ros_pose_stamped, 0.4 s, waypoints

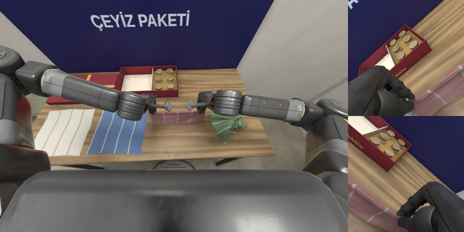R 363 -127 144, 0 1 -100, 99 10 0, 0, tips 15 40 125, 23 51 126, 7 51 125, -10 43 56, -22 42 51. L 354 99 145, 0 -1 -100, -100 3 0, 0, tips 15 -40 125, 23 -53 126, 4 -50 125, -10 -43 56, -22 -42 51. Base. Head 0 60. Camera 64 0 614, 49 0 -87, 0 -100 0
right_pose: {position: {x: 0.3633, y: -0.1270, z: 0.1439}, orientation: {x: -0.669, y: -0.743, z: -0.001, w: 0.002}}
right_gripper: {position: 0.0000}
right_thumb: {thumb_x: 0.0149, thumb_y: 0.0398, thumb_z: 0.1251}
right_index: {index_x: 0.0231, index_y: 0.0508, index_z: 0.1259}
right_middle: {middle_x: 0.0066, middle_y: 0.0508, middle_z: 0.1254}
right_ring: {ring_x: -0.0099, ring_y: 0.0434, ring_z: 0.0556}
right_little: {little_x: -0.0219, little_y: 0.0418, little_z: 0.0507}
left_pose: {position: {x: 0.3540, y: 0.0993, z: 0.1450}, orientation: {x: 0.695, y: -0.719, z: 0.001, w: 0.002}}
left_gripper: {position: 0.0000}
left_thumb: {thumb_x: 0.0154, thumb_y: -0.0399, thumb_z: 0.1247}
left_index: {index_x: 0.0231, index_y: -0.0525, index_z: 0.1264}
left_middle: {middle_x: 0.0038, middle_y: -0.0495, middle_z: 0.1247}
left_ring: {ring_x: -0.0101, ring_y: -0.0431, ring_z: 0.0558}
left_little: {little_x: -0.0219, little_y: -0.0418, little_z: 0.0510}
base: {forward: 0.0000, left: 0.0000, turn_left: 0.000}
head: {pan: 0.000, tilt: 1.046}

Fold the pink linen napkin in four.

right_pose: {position: {x: 0.3653, y: -0.1283, z: 0.1525}, orientation: {x: -0.669, y: -0.743, z: 0.000, w: 0.001}}
right_thumb: {thumb_x: 0.0182, thumb_y: 0.0709, thumb_z: 0.1109}
right_index: {index_x: 0.0189, index_y: 0.0333, index_z: 0.1177}
right_middle: {middle_x: 0.0046, middle_y: 0.0371, middle_z: 0.1182}
right_ring: {ring_x: -0.0100, ring_y: 0.0437, ring_z: 0.0555}
right_little: {little_x: -0.0214, little_y: 0.0416, little_z: 0.0509}
left_pose: {position: {x: 0.3560, y: 0.1017, z: 0.1539}, orientation: {x: 0.695, y: -0.719, z: -0.001, w: 0.001}}
left_thumb: {thumb_x: 0.0183, thumb_y: -0.0701, thumb_z: 0.1100}
left_index: {index_x: 0.0198, index_y: -0.0348, index_z: 0.1188}
left_middle: {middle_x: 0.0052, middle_y: -0.0368, middle_z: 0.1173}
left_ring: {ring_x: -0.0100, ring_y: -0.0427, ring_z: 0.0557}
left_little: {little_x: -0.0215, little_y: -0.0418, little_z: 0.0510}
base: {forward: -0.0002, left: -0.0002, turn_left: 0.000}
